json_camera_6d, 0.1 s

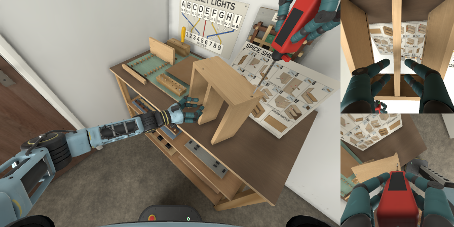R 266 -176 290, -1 62 79, 15 78 -61, 29, tips 19 -22 129, 19 23 130, -19 26 130, -19 -25 130. L 118 -28 593, 93 -30 23, -38 -74 56, 29, tips 19 22 131, 19 -23 131, -19 -23 131, -19 23 131. Base. Head 0 52. Camera 598, 0 -61 -79
{"right": {"position": [0.266, -0.176, 0.290], "rotation": [0.989, -0.114, 0.098, 0.150, 0.780, -0.608], "gripper": 0.029, "thumb": [0.019, -0.022, 0.129], "index": [0.019, 0.023, 0.130], "middle": [-0.019, 0.026, 0.130], "ring": [-0.019, -0.025, 0.130]}, "left": {"position": [0.118, -0.028, 0.593], "rotation": [0.000, 0.604, 0.797, -0.375, -0.739, 0.560], "gripper": 0.029, "thumb": [0.019, 0.022, 0.131], "index": [0.019, -0.023, 0.131], "middle": [-0.019, -0.023, 0.131], "ring": [-0.019, 0.023, 0.131]}, "base": [0.000, 0.000, 0.000], "head": [0.000, 0.906]}

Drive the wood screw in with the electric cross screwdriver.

{"right": {"position": [0.266, -0.175, 0.291], "rotation": [0.989, -0.114, 0.098, 0.150, 0.780, -0.607], "gripper": 0.014, "thumb": [0.018, 0.014, 0.110], "index": [0.022, -0.029, 0.087], "middle": [-0.016, -0.028, 0.086], "ring": [-0.016, 0.029, 0.087]}, "left": {"position": [0.118, -0.028, 0.593], "rotation": [0.000, 0.604, 0.797, -0.375, -0.739, 0.560], "gripper": 0.029, "thumb": [0.019, 0.022, 0.130], "index": [0.019, -0.023, 0.131], "middle": [-0.019, -0.023, 0.131], "ring": [-0.019, 0.023, 0.131]}, "base": [0.000, 0.000, 0.000], "head": [-0.002, 0.907]}
